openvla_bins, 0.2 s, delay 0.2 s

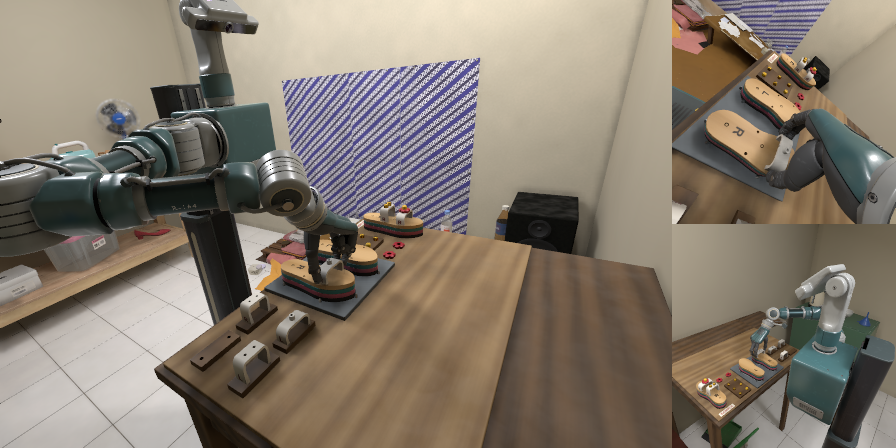R -12 81 613, 8 92 39, 56 -37 74, 59, tips 16 9 124, 24 83 126, 6 83 125, -10 43 56, -22 42 51. Base. Camera 390, -9 -92 -39

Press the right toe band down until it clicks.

127 119 124 128 128 128 160 127 134 128 128 124 128 128 123 128 128 126 135 128 127 135 128 128 128
